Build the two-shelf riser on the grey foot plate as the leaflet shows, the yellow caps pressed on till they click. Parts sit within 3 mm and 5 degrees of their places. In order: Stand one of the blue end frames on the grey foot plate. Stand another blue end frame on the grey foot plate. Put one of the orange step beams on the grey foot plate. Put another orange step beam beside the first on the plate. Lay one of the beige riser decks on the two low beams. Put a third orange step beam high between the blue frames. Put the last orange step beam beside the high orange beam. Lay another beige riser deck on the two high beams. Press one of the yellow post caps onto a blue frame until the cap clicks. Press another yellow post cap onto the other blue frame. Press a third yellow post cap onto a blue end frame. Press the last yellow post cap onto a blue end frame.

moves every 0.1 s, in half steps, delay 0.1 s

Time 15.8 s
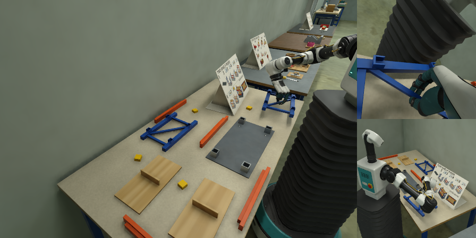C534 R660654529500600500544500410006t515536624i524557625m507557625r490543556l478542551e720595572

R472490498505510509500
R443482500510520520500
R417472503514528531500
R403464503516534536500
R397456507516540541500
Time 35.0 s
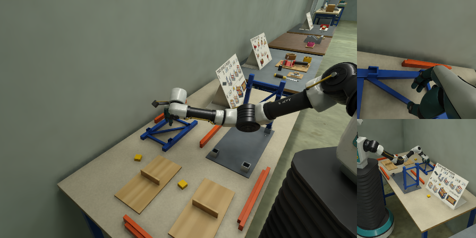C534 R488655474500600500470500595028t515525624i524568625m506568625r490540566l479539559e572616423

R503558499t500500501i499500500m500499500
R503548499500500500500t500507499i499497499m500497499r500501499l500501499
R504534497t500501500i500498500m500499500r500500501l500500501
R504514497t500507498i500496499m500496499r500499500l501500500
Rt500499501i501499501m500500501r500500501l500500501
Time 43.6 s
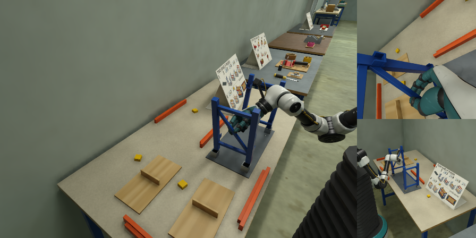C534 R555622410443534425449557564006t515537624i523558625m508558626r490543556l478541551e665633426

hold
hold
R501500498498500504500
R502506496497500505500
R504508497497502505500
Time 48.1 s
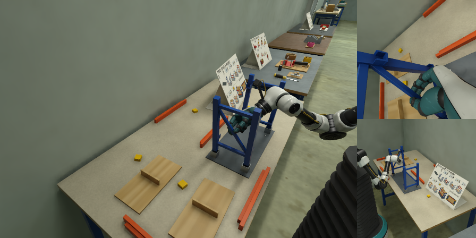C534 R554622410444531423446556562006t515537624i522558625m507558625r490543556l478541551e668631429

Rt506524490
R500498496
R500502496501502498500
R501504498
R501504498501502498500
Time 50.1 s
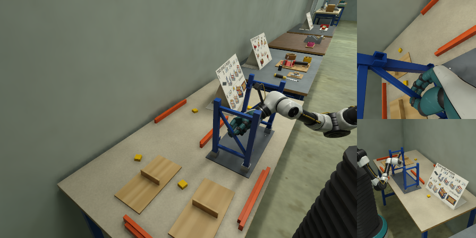C534 R556625412442523422444558559006t514537624i522558625m506558625r490543556l478541551e675629433

R509498509494500504500
R508498506494500504500
R508500506494500504500
R508498506496500505500
R508500506496500505500
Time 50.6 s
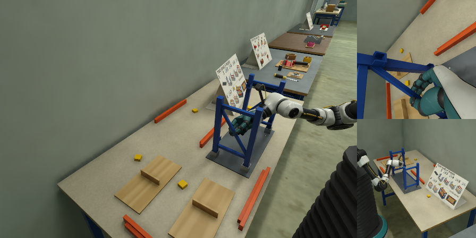C534 R557626414441516421442559555006t514537624i522558625m506558625r490543556l478541551e680623439

R506500505496500505500
R506504505495500502500
R504506502497500501500
R503508499
R500506496
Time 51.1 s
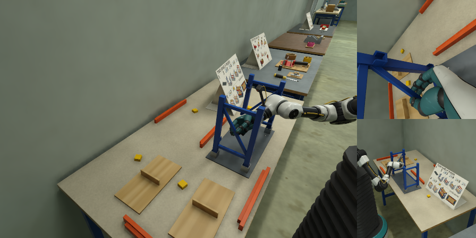C534 R559628416441512420440560553006t514537624i522558625m506558625r490543556l478541551e683621441

R500506496
R499506497
R501508498
R501508498
R501508498
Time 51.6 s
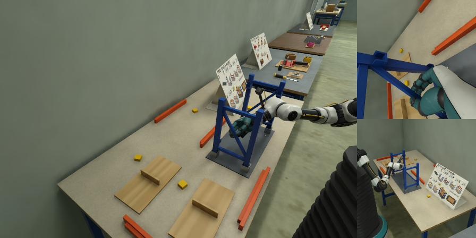C534 R559630416441512420440560553006t514537624i522558625m506558625r490543556l478541551e683623439

R499506497
R501504498500500500500
R501496498
Ri499489496
hold
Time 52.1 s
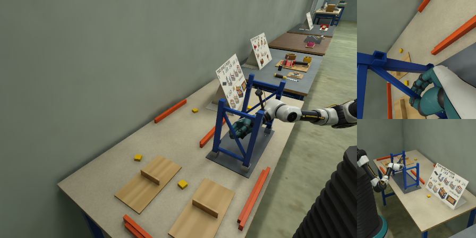C534 R559631416441511420440559553006t515536624i522557625m506558625r490543556l478541551e683623439

hold
R499496497
hold
R499498497t504518493i499491497m499488494
Rt501506498i500497499m500496498
Rt500499500i500501500m500501500
Rt500497500i499503500m500503500
Rt500496500i500504500m500504500
hold
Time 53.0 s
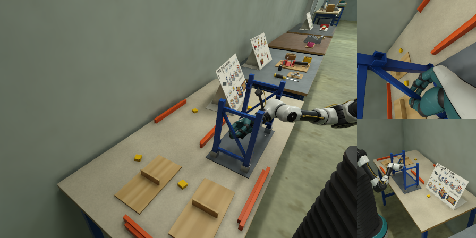C534 R559631416441511420440560553011t515534624i523559625m506559626r490543556l478541551e683623439

Rm500503500r500499502l500499502
Ri500501500r500497503l500499504
R502498501t500495500i500505500m500505500r500499505l500499503
R511498514r500499503l501499505
R524498529504500500500t500494500i500506500m500505500r500500502
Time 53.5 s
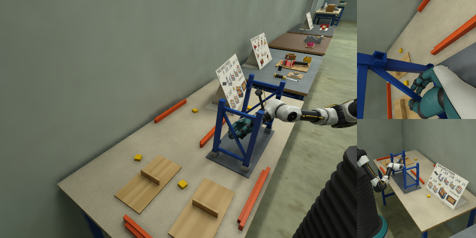C534 R559631416441511420440560553022t515529624i524565625m506566625r490541560l478540555e685621441

R536502537520498500500t500491500i500509500m500509500r500500502l501499504
R541508535535494501500r500500502l500500502
R536516526547488500500r500500502
R532522517554484499500r500500502
R526524510557482496500r500500502
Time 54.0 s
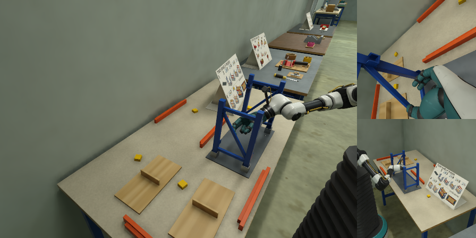C534 R568635425445532423436544563041t515519624i524575625m506575625r490541563l478539559e692603454

R523522507556482493500r500500502
R521516503555486491500
R519510502552490487500
R516500494546494486500
R514492489538498485500
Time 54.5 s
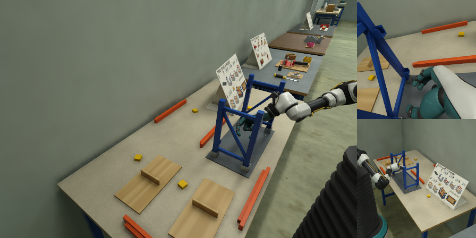C534 R575641428459571442430516569042t515519624i524575625m506575625r490541566l478539559e693606452

R510488487524500487500
R509488486514500489500
hold
hold
hold
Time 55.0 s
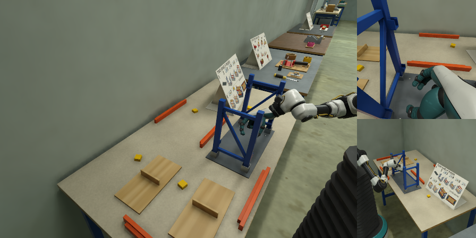C534 R578640427465582455431510571042t515519624i524575625m506575625r490541566l478539559e691615445

hold
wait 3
R495498497
hold
hold
hold
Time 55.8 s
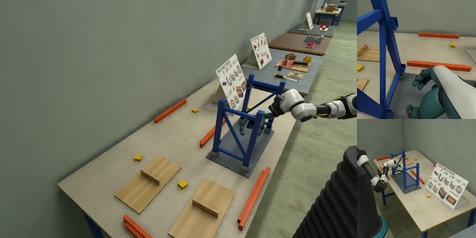C534 R578640427465582455431510571042t515519624i524575625m506575625r490541566l478539559e690616445

B500503497
B501510490
B502521480
B503533469
B504544459
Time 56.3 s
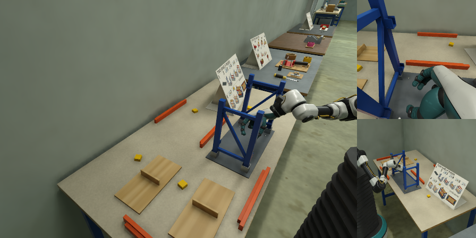C534 R581640426464582456434511574042t515519624i524575625m506575625r490541566l478539559e694617435

B505553450
B507558445
B508562441
B508565437
B508566436
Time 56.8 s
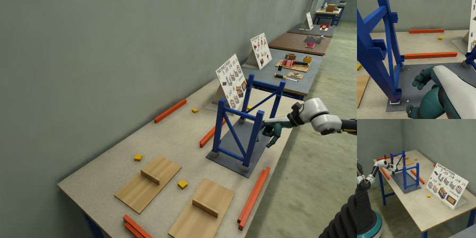C534 R591640411456582464450510586042t515519624i524575625m506575625r490541566l478539559e704616397

B507563440
B507559444
B506553449
B505545457
B503536466
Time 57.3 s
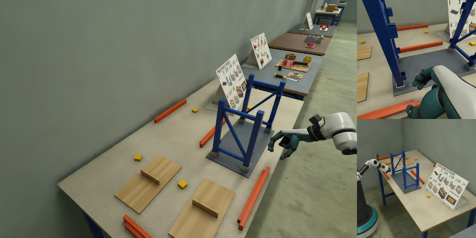C534 R598640396449582474467510594042t515519624i524575625m506575625r490541566l478539559e707615366

B502524476
B501513487
R501500503500500500500
hold
hold
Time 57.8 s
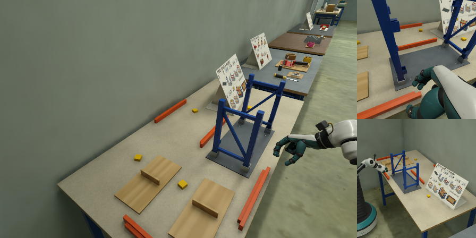C534 R600640391448582478475510596042t515519624i524575625m506575625r490541566l478539559e707616351

R497496496
hold
hold
hold
hold
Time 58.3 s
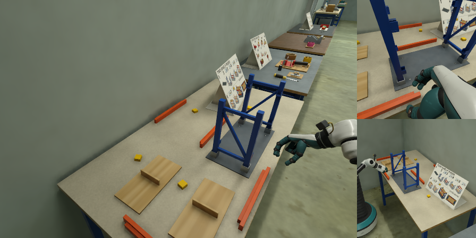C534 R600640391448582478475510596042t515519624i524575625m506575625r490541566l478539559e706616351

hold
R486500491502492501500
R475504484502484501500
R461508475502478501500
R453510469504470502500
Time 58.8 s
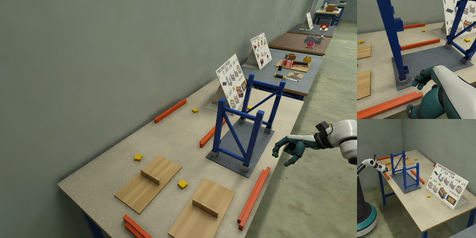C534 R598640390449582476470509595042t515519624i524575625m506575625r490541566l478539559e703620349

R447514462505466503500
R444518458505464503500
R442518455508462502500
R440518454508460502500
R439516460509458500500
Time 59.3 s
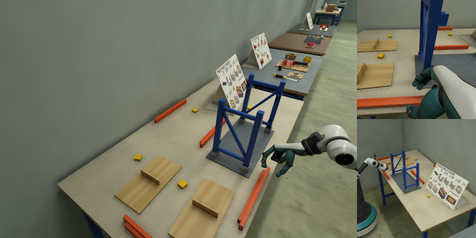C534 R584645378457583464440504580042t515519624i524575625m506575625r490541566l478539559e679637334

R439518469509458500500
R455528479507466499500
R475536488504480500500
R489526495502492501500
R497508496
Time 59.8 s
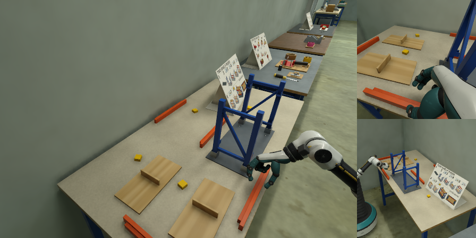C534 R573652372469585458420500560042t515519624i524575625m506575625r490541566l478539559e666640331

hold
hold
hold
hold
hold
R503496499
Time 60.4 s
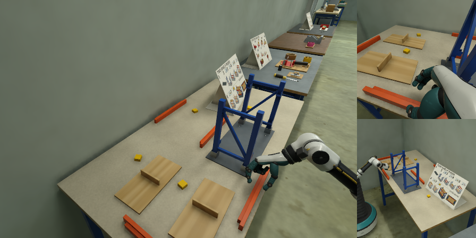C534 R573654372468585458420500560042t515519624i524575625m506575625r490541566l478539559e666641330

hold
hold
hold
R498524499t501503500i500499500m500498499
R498550499t501509499i500496500m500495499r500500499l501500499
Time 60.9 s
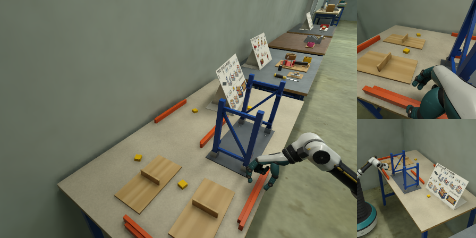C534 R573655372468585458420500560041t515519624i524575625m506575625r490541566l478539559e667641330

R499562497t501504500i500499500m500498500r500499500l501500500
R499554497t501508499i500496499m500495499r500500498l500500498
R501536498t500500501i500499500m500499500r500500501l500500501
R501516498t500507499i500496500m500496499r500500499l500500499
R499504497t499496501i500500501m500501501r500500502l500500501
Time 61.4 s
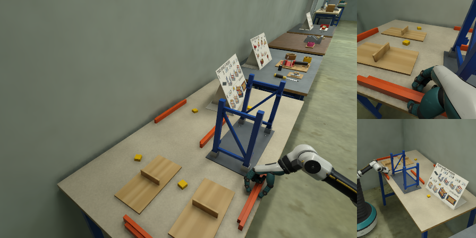C534 R573667372468585458420500560030t516526624i524571625m506570624r490540565l479539559e668641327

Rr500500501
Rt499494501i500502500
Rt500504500i500495500m500496500
Rt500506500m500495500
Rt500506500i500495500m500495500
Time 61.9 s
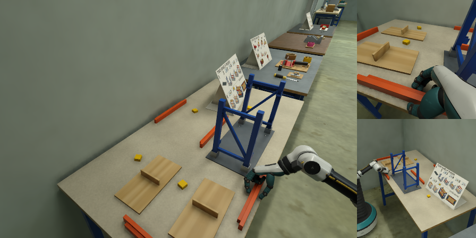C534 R573667372468585458420500560026t515527624i524567626m506567625r490540566l478539559e668641326

Rt500505500i500497500m500495500
Rt500504499i500497499m500498499
Rt501513496i499493498m500495497r500500498l501500498
Rt502521493i498490497m500491496r500500497
Rt502522492i498489497m500490496r500500497l501500497
Rt502522492i499488496m499489496r500500497
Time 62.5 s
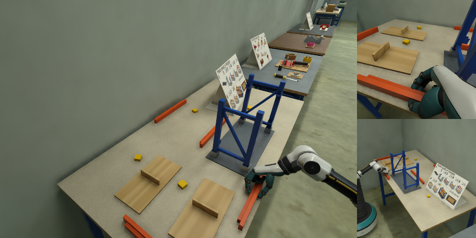C534 R573667372468585458420500560021t515530624i523566625m507566625r490540563l479539557e668642326

Rr500500497l500500498
R498494499t502521493r500500497l500500498
R498482499r500500497l500501498
R498468499
R501454498i498489497r500501497l500501498
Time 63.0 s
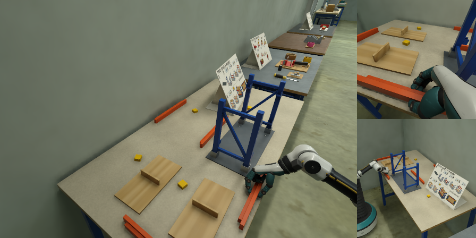C534 R573665372468585458420500560021t515529624i524565625m506565625r490540559l479540554e667641327

R501444498
R499444497
R498454499r499501499l500501498
R498472499
hold
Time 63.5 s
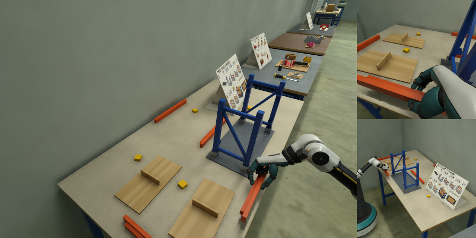C534 R573654372468585458420500560021t515530624i524565625m506565625r490542557l478542551e667641330

Rr500502499
hold
hold
R526494510
R553494525503498499500
R572492545
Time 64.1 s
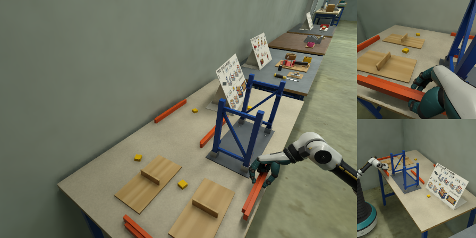C534 R578653375469586458420500559021t515530624i524565625m506565625r490543556l478542551e675638336

R578488559501496498500
R574482577501494494500
R565478592502496492500
R550470605502498492500
R540464612499498493500
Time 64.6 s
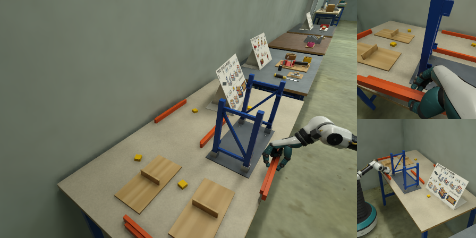C534 R595650394474587458418502557021t515530624i524565625m506565625r490543556l478542551e697617358

R536458616
R536454616497502501500
R534452611497506505500
R529454604500508509500
R514468584500508509500
